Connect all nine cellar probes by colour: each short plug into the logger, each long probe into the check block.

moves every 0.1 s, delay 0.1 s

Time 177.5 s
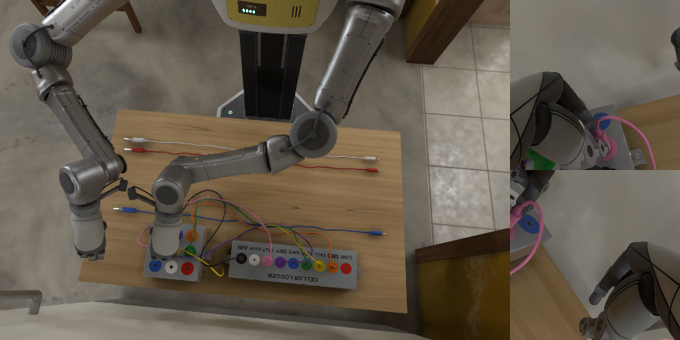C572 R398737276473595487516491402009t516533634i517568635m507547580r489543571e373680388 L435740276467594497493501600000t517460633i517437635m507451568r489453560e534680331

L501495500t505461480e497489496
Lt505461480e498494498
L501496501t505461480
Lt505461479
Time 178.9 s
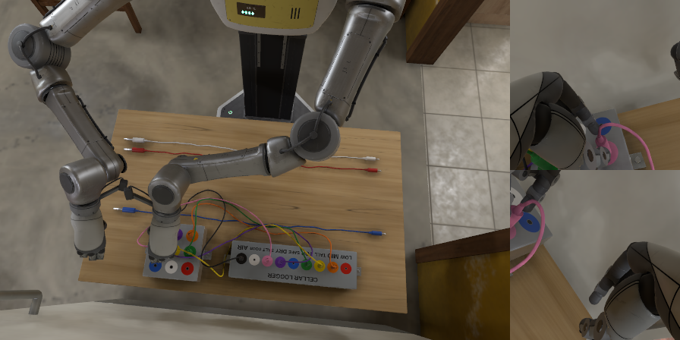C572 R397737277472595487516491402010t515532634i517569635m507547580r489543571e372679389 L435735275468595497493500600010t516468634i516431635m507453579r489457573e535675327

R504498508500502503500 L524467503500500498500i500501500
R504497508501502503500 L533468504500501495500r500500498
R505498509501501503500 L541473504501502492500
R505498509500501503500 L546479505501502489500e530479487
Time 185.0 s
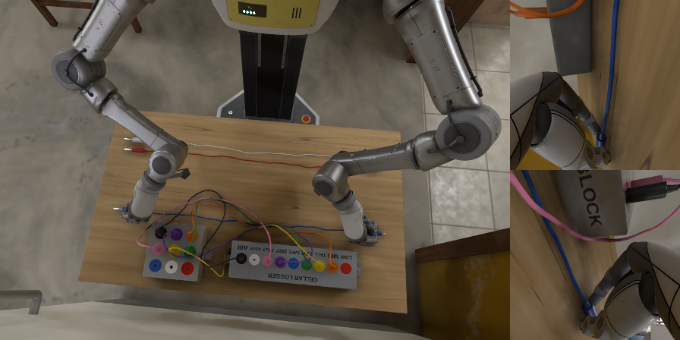C572 R408759305432573506491499400006t516535634i516567636m507547580r489543571e385700389 L587760287582557491511500599009t516467635i516431635m507453580r489457571e612669327

R500501501t501506500i501492500
Rt500503499i501494498
Rt501507497i502491496m500500498r500500499
Rt501512496i502487495m500500496r500500497
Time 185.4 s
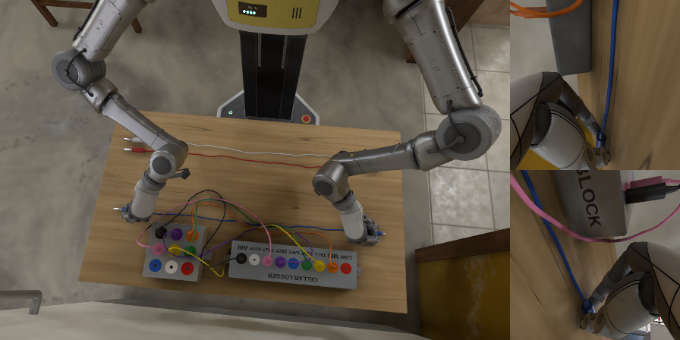C572 R408759305432573505491499400003t516537635i517564637m507547580r489543571e385700389 L587760287582557491511500599009t516467634i516432635m507453580r489457571e612669327

R500501502t501513496i502487495
R501500505t501512496i502487495m500500497r500500497
R501499508501501500500t501511496i502486495m500500497r500500497
R501499509t501511497m500500497r500500497
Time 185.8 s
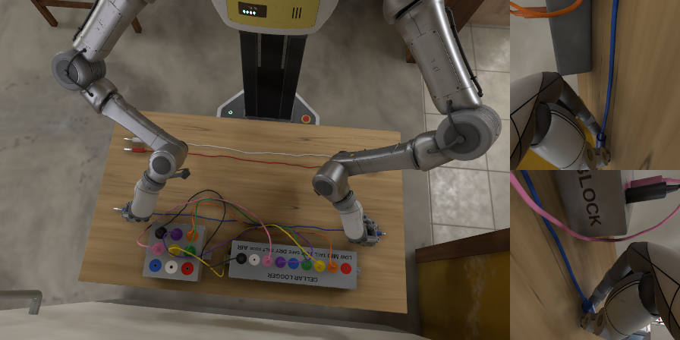C572 R408759305432573506491499400001t516538634i517563636m507547576r489543568e385700389 L587760287582557491511500599009t516467634i516432635m507453580r489457571e612669327

R501499509t501510497i502489497m500500497r500500497
R501499509t500507498i501493498m500500497r500501497
R501499508500501500500t501505499i501495499
R500499505t500502500i500498500m500500501r500500501
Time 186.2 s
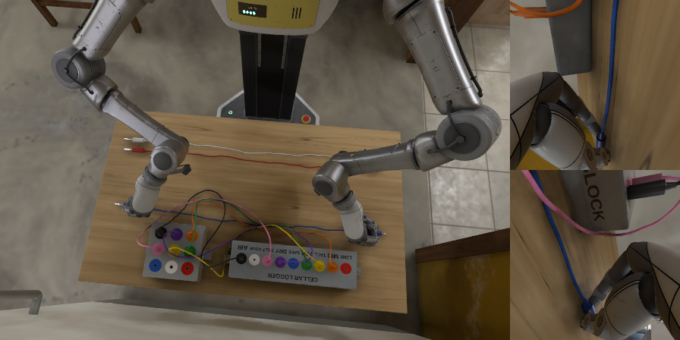C572 R409759309432573507490500400002t516537634i517563636m507547573r489544564e384701391 L587760287582557491511500599009t516467634i516432635m507453580r489457571e612669327

Rt500499500i500500499r500499502
Ri500500499
Ri500500499
R501499501t500499500i500501500
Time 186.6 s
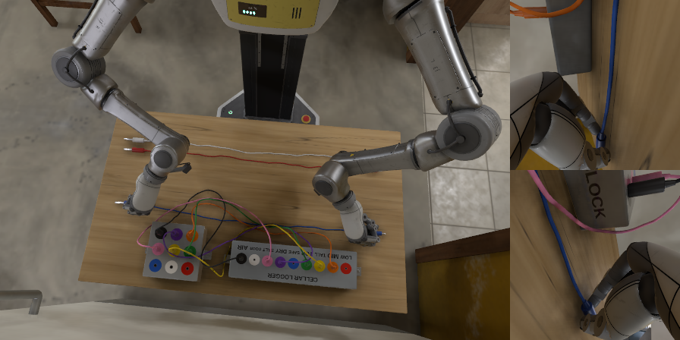C572 R409759310432573507490500401005t516535635i517564636m507547573r489543565e384701392 L587760287582557491511500599009t516467634i516432635m507453580r489457571e612669327

Rt500497500i500503500
Ri499504500 Lt500499500
Rm500500502r500500502
Rr500500504
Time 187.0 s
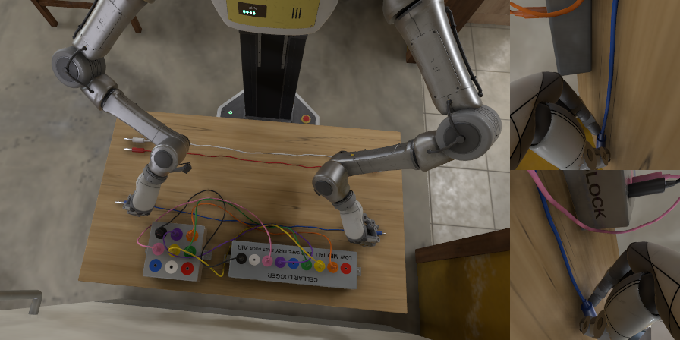C572 R409759310432573507490500401008t516533635i517567635m507547574r489543565e384701392 L587760287582557491511500599009t516467634i516432635m507453580r489457571e612669327

R500499501500500501500t500501500m500500502r500500505
R501500501500500506500m500500502
R502501500501500511500m499500502r500500502
R503501500501500514500m499500502r500500501
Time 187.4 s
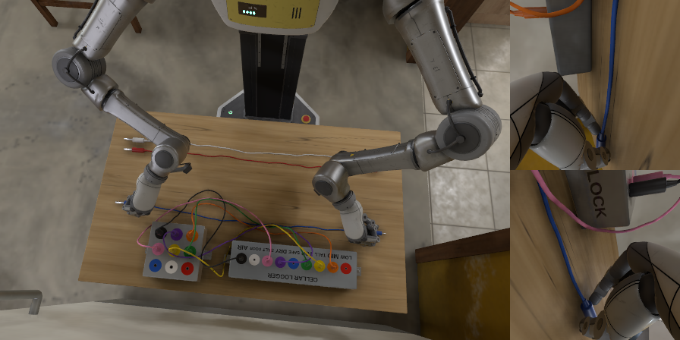C572 R409759310430571507489500401009t516533635i516569636m507547576r489543570e385701391 L587760287582557491511500599009t516467634i516431635m507453580r489457571e612669327

R503501500501500514500i500499500m500500502r500500501
R502502501m500500502
R501502501500500503500m500500502
R500501501m500500502
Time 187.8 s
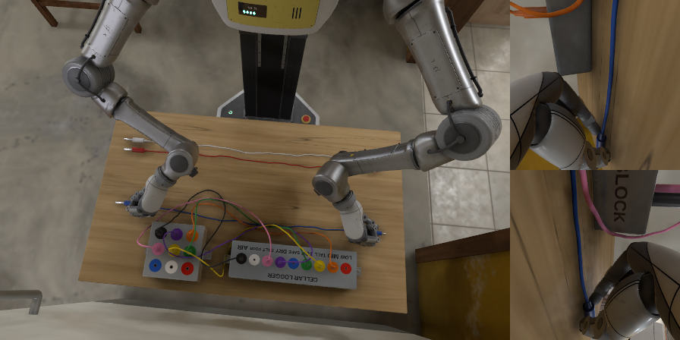C572 R409759310419558509490500401008t516533635i516568636m507547578r489543571e390704387 L587760287582557491511500599009t516467634i516432635m507453580r489457571e612669327

hold
Lt500500501
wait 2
Lt500501500
Rt500502500i500497500 Lt501496499i500502500
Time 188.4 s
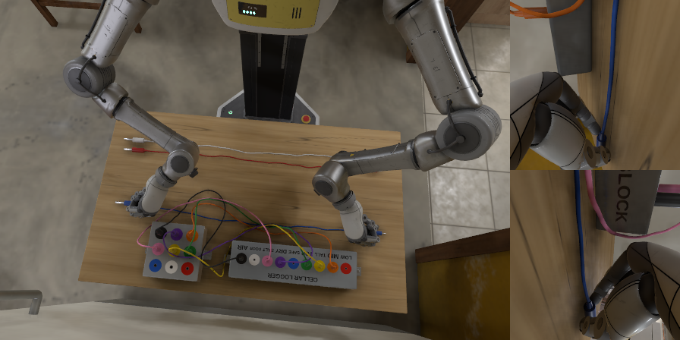C572 R409760310419557508489500401008t516533635i516568636m507547580r489543571e390705387 L587760287582557491511500599008t516467635i516432635m507453580r489457571e612669327

Rt501506500i501494500 Lt501493499i500505500
Ri501494500
Rt501507500i501493500 Li501506500
Rt500503499i500496499 Lt501494500i501506500
Rt501508497i501491497m500500499r500500499 Li501506500
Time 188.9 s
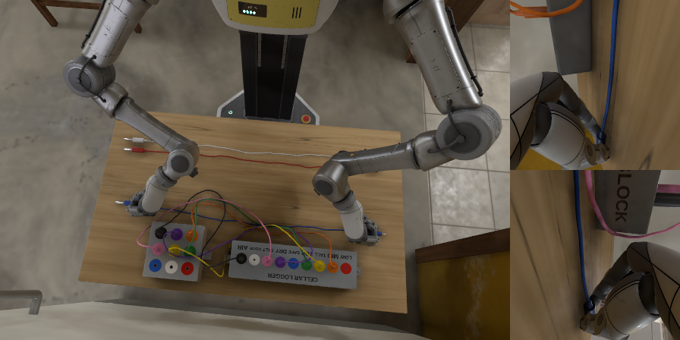C572 R409759310418557508489499401004t516536635i517565637m507547580r489543571e390705387 L587759287582557491511500599003t516463635i517436636m507453580r489457571e612668327

Rt501514495i502487495m500500496r500500497 Lt501495498i501504498
Rt502517494i503485494 Lt501490496i502509496m500500497r500500498
Rt502516495m500500496r500500497 Lt502485494i503514494r500500497
Rt502516495i503485494m500500497r500500497 Lt501485495m500500496r500500497
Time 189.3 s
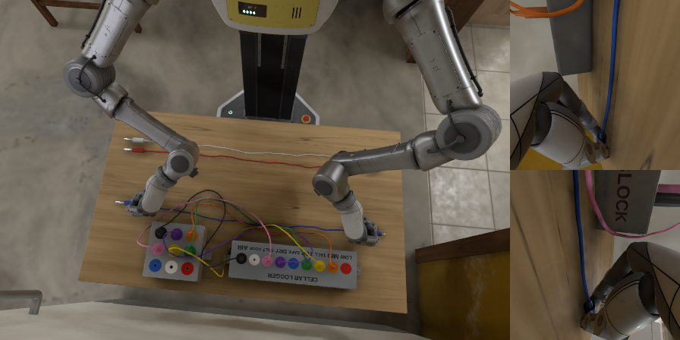C572 R409759310418557508489499401002t516537634i517563636m507547577r489543569e390705387 L587759287582557491511500599001t516462635i517438636m507453580r489457571e612668327

R501501501t501515495m500500497r500500497 L500501501t501486496i502515495m500500497r500500497
Rt501515495m500500497r500500497 Lt501487496m500500497r500500497e508514510
Rt501515495m500500497r500501497 L499501501t501487496m500500497r500500497e518529522
Rt501515495m500500497r500501497 Lt501486495m500500497r500500497e521537529
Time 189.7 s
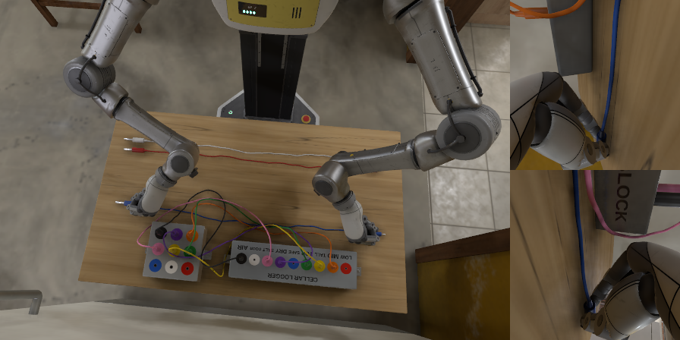C572 R409759310418557508489499401002t516538634i517563635m507547573r489543565e390705387 L587759287582557491511500599000t517461634i517438636m507453575r489457567e613670329

Rt501515495m500500497r500501497 Lt501486495m500500497r500499497e518539532
Rt501515495m500500497r500501498 Lt501486495m500500497r500499497e514540533
Rt501515495m500501497 Lt501486495m500500497e510540534
Rt501515495r499502499 Lt501486495m500500497r500499498e505540535
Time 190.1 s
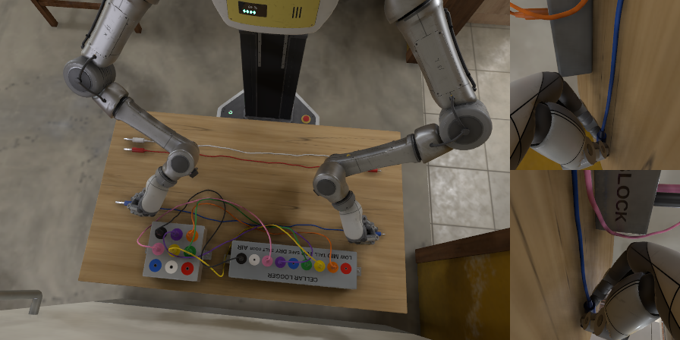C572 R409759310418557508489499401002t516538634i517563635m507548570r489545561e390705387 L587759287582557492510500599000t517461634i517439636m507452572r489456563e621686341

Rt501515496i502484495 Lt501486495m500499497e501540536
Rt501515495 Lt501486496r500499499e496540537
Rt501515495 Lt501486496r499498499e492539537
R500501501t502515495 Lt501486496e487538537
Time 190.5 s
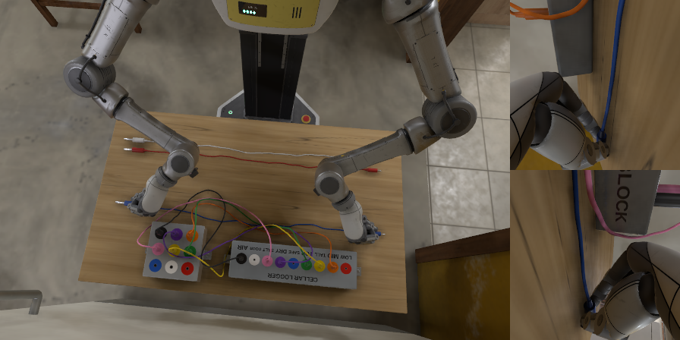C572 R409759310418557508489499401002t516538634i517563636m507549568r488547560e390705387 L587759287581558492510500599000t517461634i517439636m507451568r489455561e622702356

Rt502515495 Lt501486495e483538537
Rt502515495 Lt501486495e478536536
Rt502515495 Lt501486495e473534536
Rt502515495 Lt501486495e468532536
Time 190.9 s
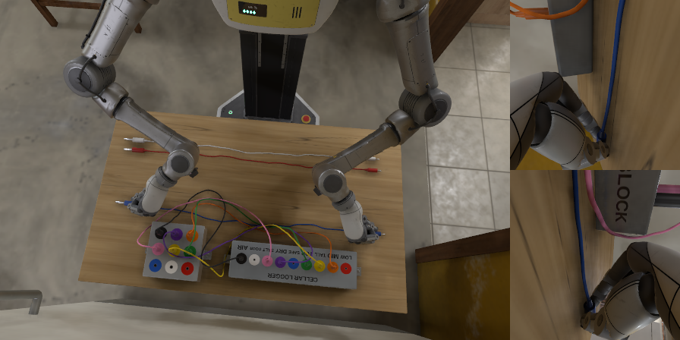C572 R409759310418557508490499401002t516538634i517563636m507549568r488547560e390705387 L587759287581558492510500599000t517461634i517439636m507451568r488453560e615717371

Rt502515495 L501500502t501486495e465529533
R501497506t502515495 L502497506t501486495e477519525
R502493512t501515495e494496503 L502493511t501486496
R503488519t501513496i502486495 L502488519t501488496i502511496
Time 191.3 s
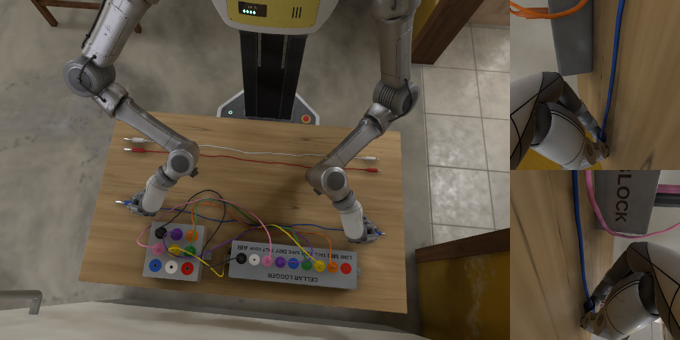C572 R409759311419557508489500401002t516538634i517563636m507549568r488547560e390705388 L587759288581558492510500599000t517461634i517439636m507451568r488453560e603729384

R504486526t501508498i502491497 L503486527t500492498i501507498
R504486535t500508498m500500501 L503486535t500493498m500500501r500501501
R505486541t501510497i502490496 L503487541t501491497i502508497
R505488547t501512496i501488496e490499522 L503489547t501489497i502510496
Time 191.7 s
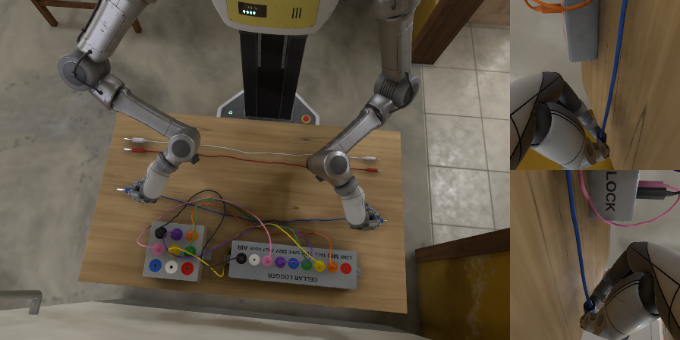C572 R411754321419558508490499401003t516537635i517563636m507549568r488547560e386703393 L588754298581558491511500599001t516462634i517438636m507451568r488453560e607730392

R506490550t501513496i501487496e491500523 L503490550t501488497i502511496m500500499e506503540
R506490552t501514495i502485495m500500499e495506530 L503491552t501487496i501513496r500499499
R508489551t501515495i503484494e501514540 L502490552t502486495i502514495
R510482546500501498500t501515495e505517544 L500484547501499502500t501486495
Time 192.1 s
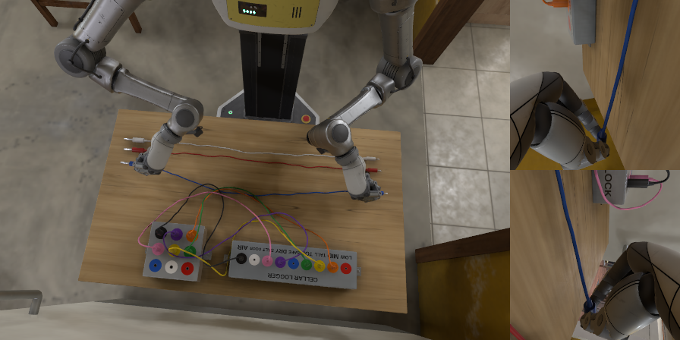C572 R414750341419558508490499400002t516538634i517563636m507548568r488547560e382704405 L589750318581558490511501599000t517461634i517438636m507451568r488454561e611731409

R512474536500501495500t501515495e511520545 L496477540501499506500t501486495
R511467513499501490500t501515495e517522535 L490470521500498511500t501486495e486506511
R509463490497502486500t501515495e521522519 L485465501500498515500t501486495e472512493
R507463475497502483500t501515495e518516497 L481465485501498517500t501486495
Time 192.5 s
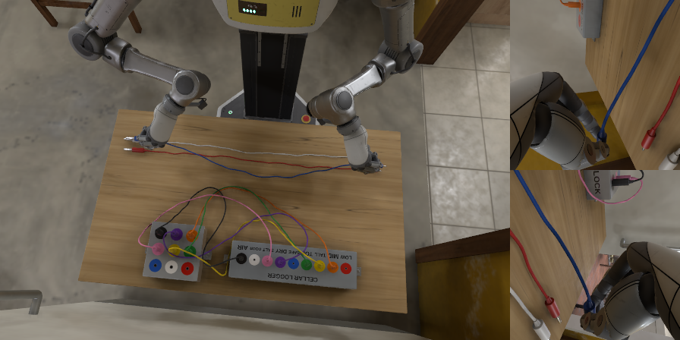C572 R418740355425565508489499401002t516538634i518563636m507549568r488547560e386711422 L587741334576565491510501599000t517461634i518439636m507451568r488453560e611730421

R506465469497502482500t501515495 L480467478501498517500t501486496
R506467467496502483500t501513496i502487495 L479469475500498518500t502486496
R506469466496501483500t501512497i501488496 L479472475500498518500t501488496i501512495
R505470466496501483500t501507498i501492498 L479475474500498518500t501492498i501507498
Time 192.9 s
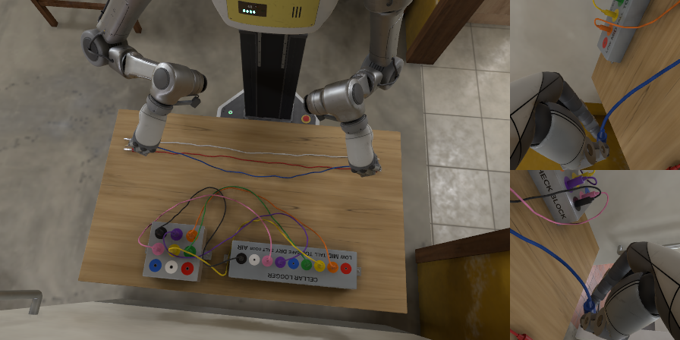C572 R422726343444583507486498401002t516538634i518563636m507549568r488547560e392716417 L578728326557582494507502600000t517461634i518439636m507451568r488453560e596735407

R505471465496501482500t501508498m500500501r500500501 L479477473499498518500t501494498i501506498m500500501r501501501
R504474463496502482500t501508498m500500502e509499469 L478479471499498518500
R504476462496502482500t501508498i501491497r501499501 L478482470499499518500m500501502r500501502
R504478462496502482500t501510497i501489496 L477484470499499518500
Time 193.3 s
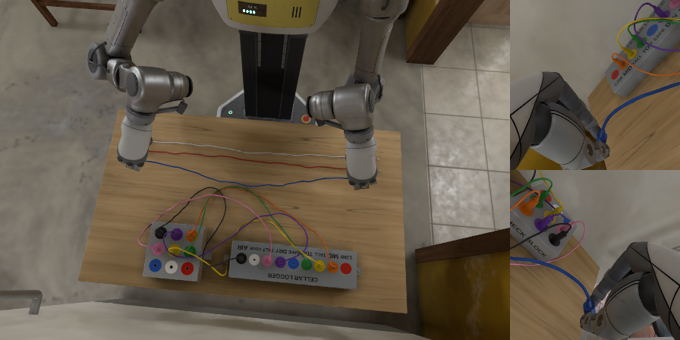C572 R424715327468595503483497402003t516537635i517564636m507548568r488547561e396717403 L567719314533594496503503600001t516462634i517438636m507451568r489454561e581735390

R504479462495501483500t501512497i501488496m500500499 L477487470500498518500t501492498i501508498e474491471
R504482460495501483500t501513496i502487496r500501499 L477489470500498518500t501490497i501509497m500499500r500500499e487490473
R503484459496502482500t502515495i503486495 L477491469499499518500t501492498i501508498m500499499e500490475
R503487459496502482500t502516495i503484494 L478493469499498519500t501491497i501509496e508491479
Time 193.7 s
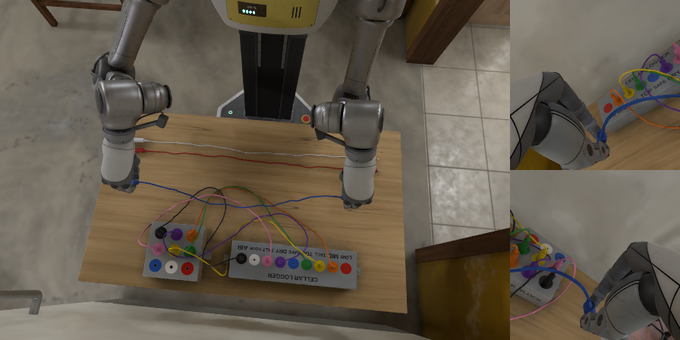C572 R426707310493600498480497402002t516537635i517563636m507548569r489546561e402716391 L556713301507600497500503600000t517462634i517438636m507452570r489454562e571731377

R504490458496502483500t502515495 L478496469499498519500t502489497i502511496m500500499r500499499e511492482
R504493457495502482500t502515495 L477498469499498519500t502487496i502512496e513493485
R503497457495502482500t502515495 L477501469499498519500t502486496i502513496m500500499e513494488
R502502457496502483500 L477504469499498519500t502486495i503514495e515495491
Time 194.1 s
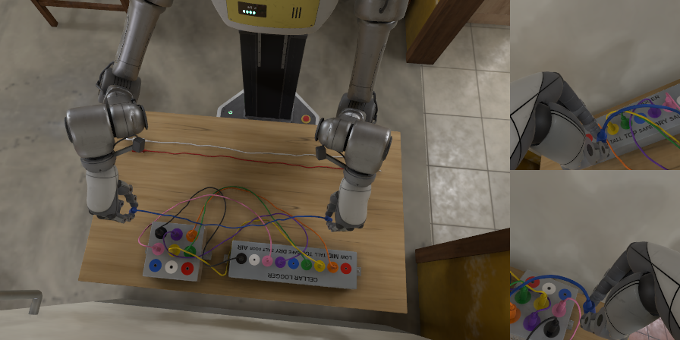C572 R429702291520598493477498403002t516537635i518563636m507548568r489547561e408715381 L544712287481598497497502600000t517461634i517438635m507451568r489453560e574728368

R502507458496502483500 L477509470499498519500t502486495e516496494
R502516461496502482500 L480518472499498518500t501486495e518499501
R502526466496503483500 L483525476498498518500t502486496e520501506
R502534477496502488500 L488532483498498514500e519503511
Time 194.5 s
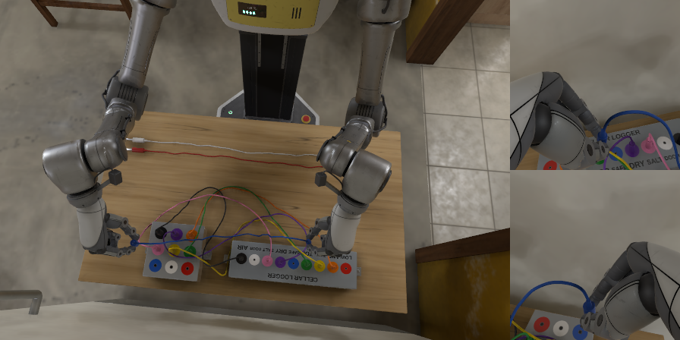C572 R430705273545589489475500403002t516537635i518563636m507548568r489547561e414714374 L533715274456590497495500600000t517461634i519439636m507451568r489453560e580725365

R501537487497502494500 L493536490499499509500e510506514
R501535495498501498500 L497535496499499505500e501507514
R500532499 L499532499
R500526500t502513496i502487496m500500499 L500526501t502488496i500512496
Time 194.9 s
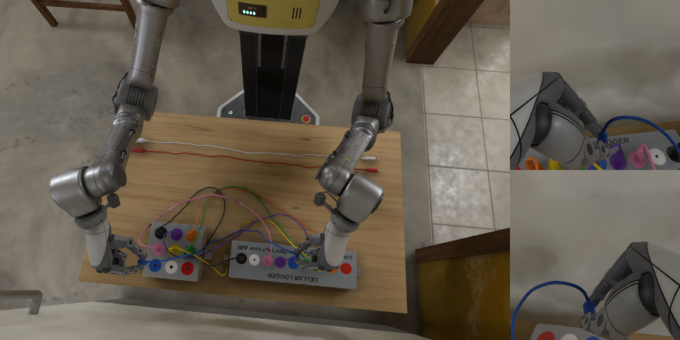C572 R431719265556582485473500404002t516537635i518563636m507548568r489547561e419718376 L528728268443582496493500600000t517461634i519439636m507451568r489453560e584727369

R501520501t502512496i501488496 L501520501t502492497i500507497
R501511501t501508498i500493498 L501511501t502494498i500506498m500500501
R500503501500501500500m500500501r500499501 L501504501t501493498i501507498r500501501
Rm500500502 Lt501493498i501508498m500501502r500501502
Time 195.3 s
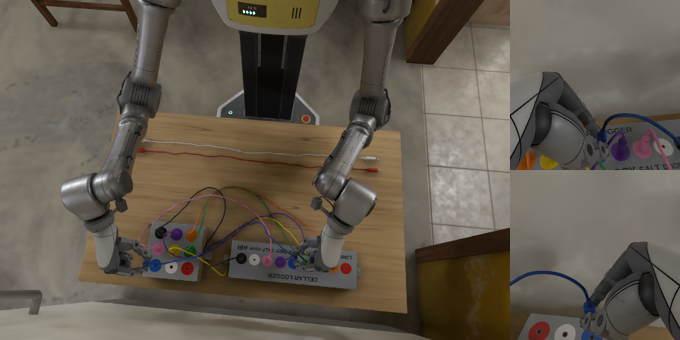C572 R431728265555582484473500404003t516537634i517563636m507548567r489547561e421720379 L528737268443582496493500600001t517461634i517438636m507451568r489453560e584729373

Lt501493498
R501499501
hold
hold
hold
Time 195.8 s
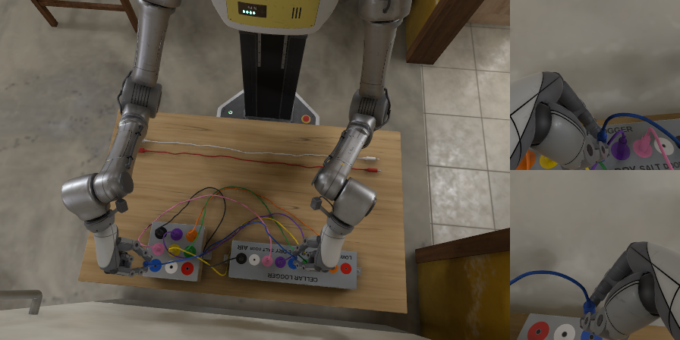C572 R431728265555582484472500404003t516537635i517563636m507548569r489546561e421720379 L528737268443582495493500600000t517462634i517438636m507452570r489454562e584729373

L501500502
hold
L501499501
hold
R501501501t502511497i502488496m499500501r500500501 L501501498t501489497i502511496
R501507501t502515495i502484494 L502506492t501485495i502515494
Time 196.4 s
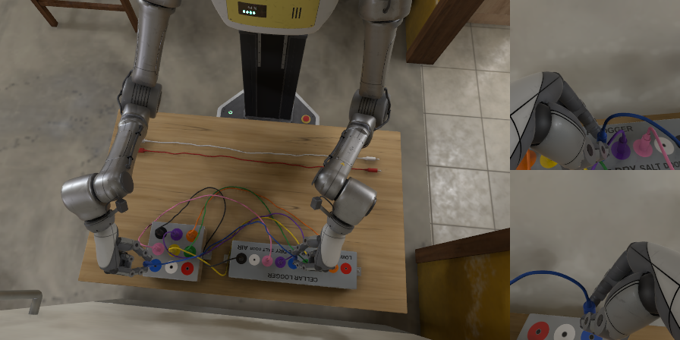C572 R431728265555582484472500404003t516537635i517563636m507548569r489546561e421720379 L528737268443582495493501600000t517462634i517438636m507452570r489454562e584729373

R501509501i503484494m500500499r500500499 L502509490t501485495m500499499r500500499
R501505500t502516495 L502510494t502485495r500499499
R501502501t502516495m500500498 L501508499t502481494i503517494m500499498
R501503501 L501506501t502478492i504520492r500499499
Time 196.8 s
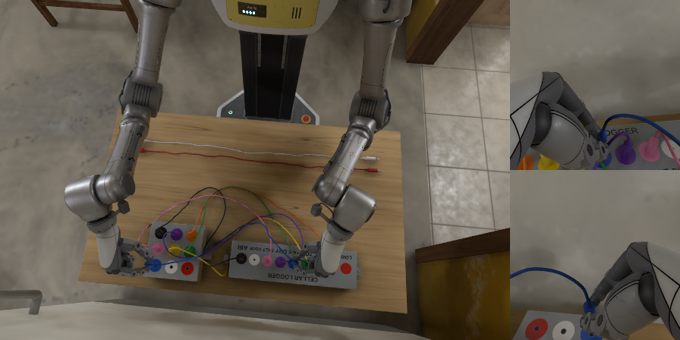C572 R431731264555582484472500404002t516537635i517563636m507548569r489546561e422721379 L528740265443582496493500600000t517462634i517439635m507452569r489454561e584729372

R501505501 L501505502t503476491i505523490
R501505501 L501505502t503473489i504527487
R501504501 Lt504470487i505529485
R501503501 L501501501t504469486i506530485
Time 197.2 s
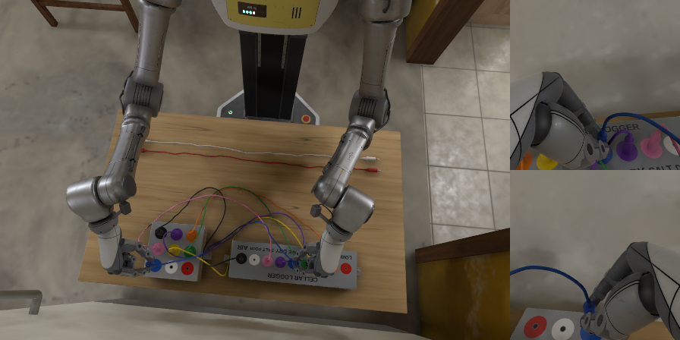C572 R431733264555582484472500404002t516537635i518563636m507548568r489546561e422721380 L528743265443582495493501600000t517461634i517439636m507451568r489453561e584729373

R501502501 L501499501t504469486
Lt504469486
Lt504469486
Lt504469486
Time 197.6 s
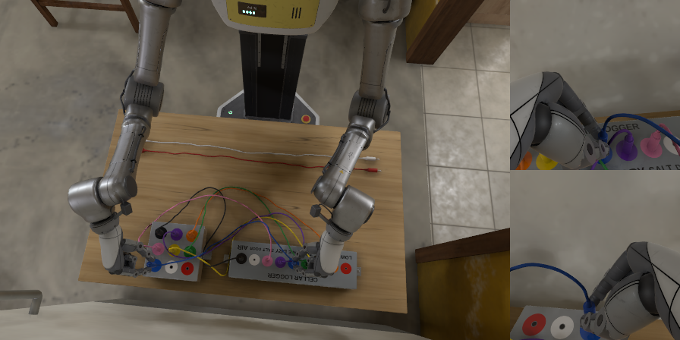C572 R431734264555582484472500404002t516537635i518563636m507548568r489546561e422722380 L528743265443582496493500600000t517460634i517439635m507451568r489453560e584729373

Lt504469486
R500500501 L501501501t504469486
R500504501 L501503501t504469486
R500508502 L501506502t504469486
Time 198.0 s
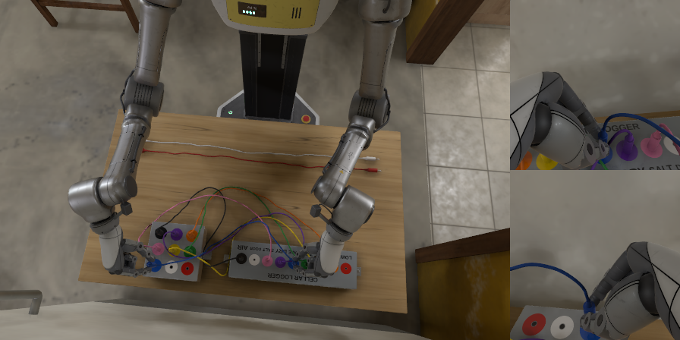C572 R431735265555582484472500404002t516537635i518563636m507548568r489546561e422722380 L528743265443582495493501600000t517460634i517439635m507451568r489453560e584729373

R501509502 L501507502t504469486
R500508501t503517494i502484494r500501499 L502507502t504469486
R500506500t504520493i503481492 Lt504469486i506530485
Rt503523491i504478490 L501504501t504469486
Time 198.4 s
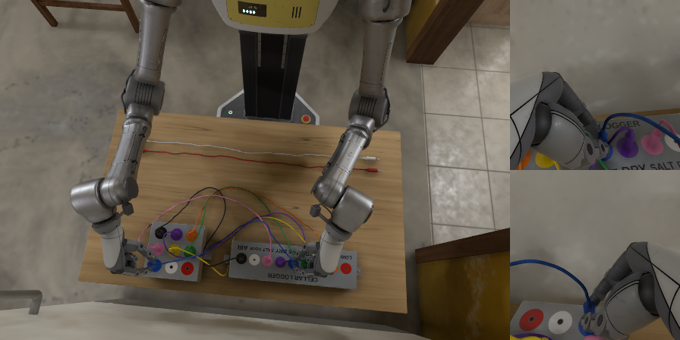C572 R431737265556582484472500404002t516538634i517563636m507548568r489547560e423722381 L529744265443582495493501600000t517460634i518439635m507451568r489453560e584729373

Rt503526490i504475489 Lt504469486
Rt503529488i501472487 Lt504469486
Rt503530487i498470485 Lt504469486
R502500500t503524490i501474488m500500502r500499502 L501501501t503475490i505524489m500500502r500501501
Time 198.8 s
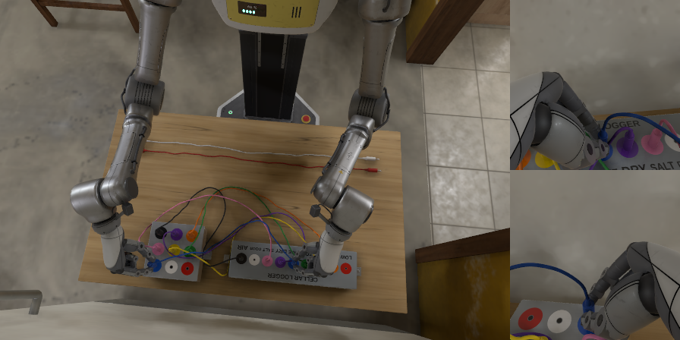C572 R431738265556582484472500404001t517539634i520563636m507548568r489547560e423722381 L528744265443582495493501600000t517460634i517439635m507451567r489453560e583729373

R501498500500500501500t501510496i500489495m500499506r500497506 L501499501t501490496i502510496m500502507r501503506
R502498500502500506500t499497500i499503499m500500507r500499508 L499498501501500494500t500503500i500497500m499501507r500502506
R503497501504500513500t499495500i499506500m500499509r500498509 L497497501502500487500t499505500i499494500m499501509r501503508
R504496501505500518500t499495500i498506500 L495497501502500483500t499505500i499494500m499500508r500501508
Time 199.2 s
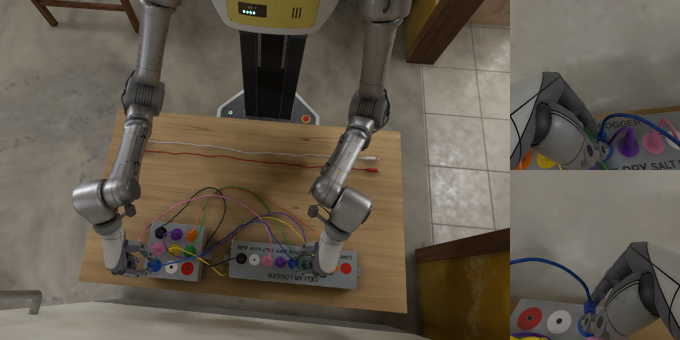C572 R431738265551585486472500404004t516536634i517565635m507548574r489545567e423722380 L528744265449586496493500600001t516462634i517437635m507453573r489456566e583729372

R504496500505500518500m500499504 L493497501501500482500t499504500m500500508e497490481
R503497500503500512500t500499500i500501500m500500502 L495497501501500487500t500503500i500499500r500499502e501491484
R501498501501500505500i500499500 Lt500502500m500499504r500500499
L499500501500500499500t500502501i500501500
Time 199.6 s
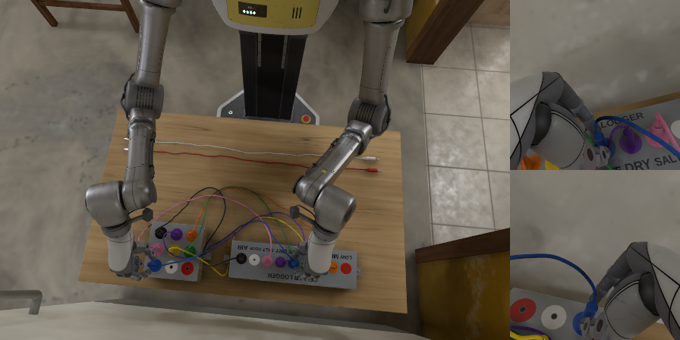C572 R432737264532594491472500404009t516532634i516569635m507547580r489543571e423720377 L528744265467594498493500600007t516466634i517432635m507453581r489456573e582726366

Lt500501501r500500499
R501499501 L499500501m500499501
hold
Lt500499500m500500499
L500501501t500498500i500501500
Rt500504500i500497500 Lt501495500i500504500m500500499
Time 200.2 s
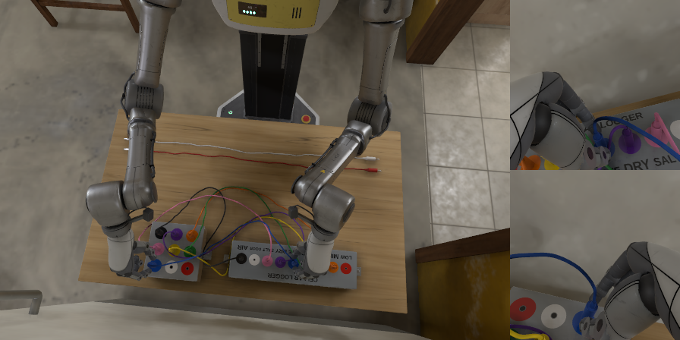C572 R432737265532594491472500404009t516533634i517568635m507547580r489543571e423720377 L527744265467594497493500600008t516467635i517433635m507453582r489457571e582726366

Ri500496500 Lt501494500i500505500m500500499
Rt501504500 Lt501494500i501505500
Rt501504500i501496500 Lt500498500i500501500
Rt500501500i500501500 Lt501485495i502514495m500500499r500500499
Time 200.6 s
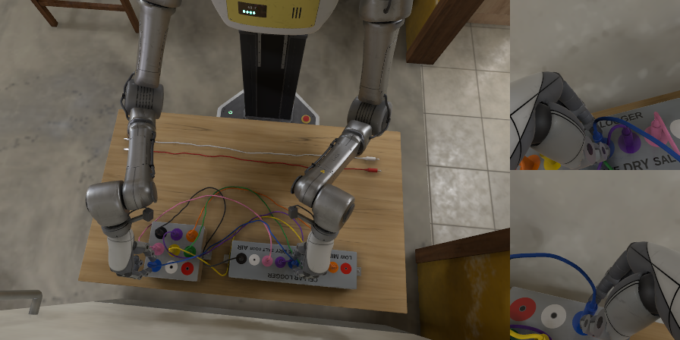C572 R432737265532594491472500404004t516536634i517565635m507547580r489543571e423720377 L527744266467594497493500600002t516462635i517436636m507453580r489457571e582726366

Rt501511496i502488496m500500499r500500499 Lt504470487i506530487m500500497r500500497
Rt503526489i505474488m500500497r500500497 Lt506458477i509541476m500500497r500500497
R500500501t505538480i508462479m500500496 Lt506459478m500500497r500500497
R501503501t505537481r500500497 L500502501t506460478m500500497r500500497
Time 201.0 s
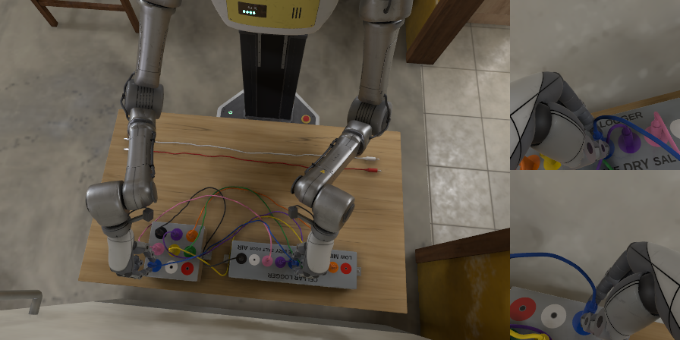C572 R432737265532594491472500404001t517538634i517564635m507547579r489543570e423720377 L527744266467594497493500600000t517460634i517438636m507453577r489456569e582726366

R501507501t505537481m500500497r500500497 L500506502t506460478m500500497r500500497
R501512502t505536481m500500497r500500497 L500509502t506460478m500500497r500500497
R501516502t504536481m500500497r500500497 L500512501t505460478m500500497r500499497
R501518502t504536482m500500497r500501497 L500514501t505461478m500500497r500499497
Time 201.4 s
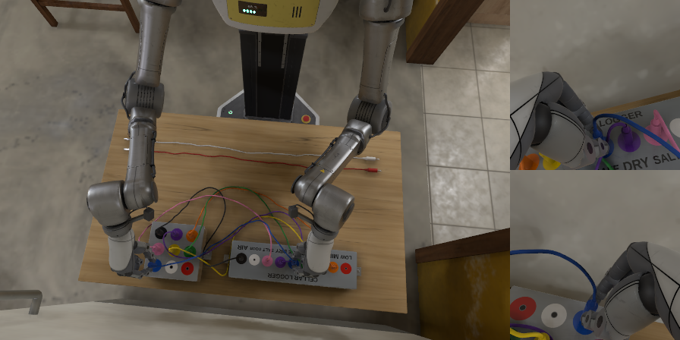C572 R432738265532594490472499404000t517540633i517564635m507547575r489543566e423720377 L527745266467594497493501600000t517458634i517437636m507452574r489456565e582726367

R501516501t505537481i508462479m500500497r500501497 L501514502t505461478m500500497r500499497
R501514502t505537481m500500497r500501497 L501514502t505461478m500500497
Rt505537481m500500497r500501498 Lt505461479m500500497r500499498
Rt505537481m500501497 L501513501502500499500t505462479
